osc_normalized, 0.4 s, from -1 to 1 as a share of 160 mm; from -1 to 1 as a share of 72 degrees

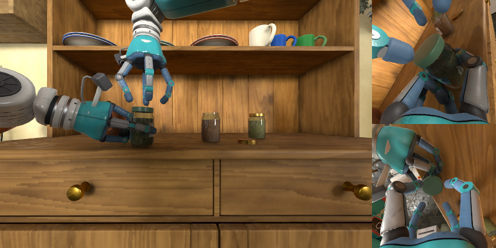R 468 70 968, 0 -1 -100, 32 -95 1, 58, tips 0 -36 122, 35 0 123, 0 35 122, -35 0 123. L 497 92 896, 57 -79 -24, -81 -59 1, 41, tips 0 55 124, -17 0 76, 0 0 117, 12 0 98. Head -3 0. Camera 170 -4 910, 100 -5 0, -5 -100 0

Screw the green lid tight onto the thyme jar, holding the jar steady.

[0.049, -0.423, 0.242, 0.001, 0.004, 0.257, -0.21, 0.000, 0.006, 0.000, -0.001, 0.000, 0.001, 0.000, 0.000, 0.000, -0.009, 0.000, 0.000, 0.005, 0.011, 0.010, 0.000, 0.000, 0.006, 0.58, 0.000, 0.000, 0.000, 0.000, 0.000, 0.000, 0.000, 0.000, 0.000, 0.000, 0.000, 0.000, 0.000, 0.000]
